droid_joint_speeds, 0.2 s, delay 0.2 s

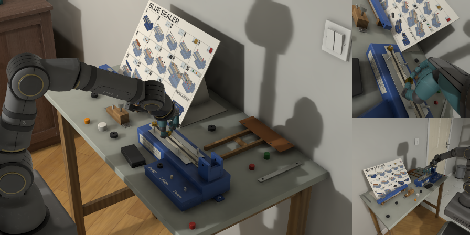R joints 17 9 5 108 37 39 -64, 507 -24 94, 0 1 -100, 89 45 0, 6, tips 15 25 90, 15 50 92, 6 37 56. Torso joints 418. Base. Camera -208 -1176 1018, 45 71 -54, 84 -54 0

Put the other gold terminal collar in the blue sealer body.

[0.23, 0.27, -0.13, -0.31, 0.09, 0.04, -0.06, 1.00, 0.006, 0.008, -0.007, 0.003, -0.009, -0.005, 0.000, 0.000, -0.006, 0.000, 0.000, 0.000, 0.00]
